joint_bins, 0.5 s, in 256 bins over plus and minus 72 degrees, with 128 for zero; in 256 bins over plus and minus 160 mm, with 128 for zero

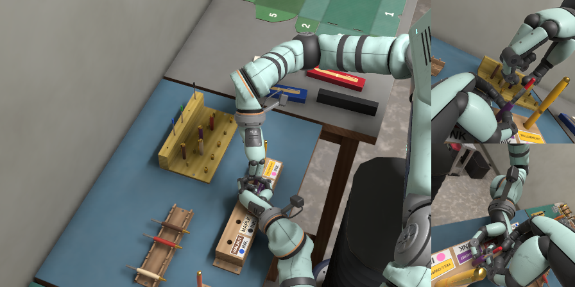R joints 73 31 -44 103 120 -98 0, 420 31 957, 2 1 -100, -29 96 1, 5, tips 14 27 90, 15 52 92, 5 36 62. L joints 32 53 -51 131 3 -31 145, 416 19 915, 5 -97 -23, -100 -5 1, 0, tips 15 -29 90, 16 -47 92, 5 -37 54. Torso joints 204. Base. Camera 319 777 1999, 15 -60 -78, -97 -24 0

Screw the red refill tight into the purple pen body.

123 131 131 138 120 132 127 14 128 128 128 128 128 128 128 128 128 128 128 128 128 128 128 128 0 128 128 128 128 128 128 128 128 128 128 128 128 128
